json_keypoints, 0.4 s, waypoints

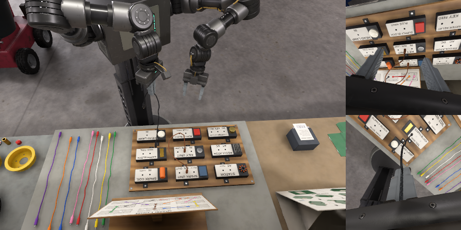R 470 -149 443, 0 0 -100, 42 -91 0, 2. L 464 74 280, 20 -28 -94, 82 58 0, 70. Base. Camera 990 -415 1032, -50 36 -79, 57 82 0
{"right": {"points": [469.8, -148.7, 563.0, 464.8, -138.5, 443.1, 474.3, -158.9, 443.0]}, "left": {"points": [440.7, 107.7, 392.8, 500.8, 100.3, 279.9, 427.7, 48.5, 279.9]}, "base": [0.0, 0.0, 0.000]}

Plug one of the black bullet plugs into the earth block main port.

{"right": {"points": [469.7, -148.0, 563.2, 465.3, -139.0, 443.2, 473.8, -157.2, 443.2]}, "left": {"points": [440.7, 108.2, 392.8, 500.6, 100.7, 279.9, 427.8, 49.1, 279.9]}, "base": [0.0, 0.0, -0.052]}
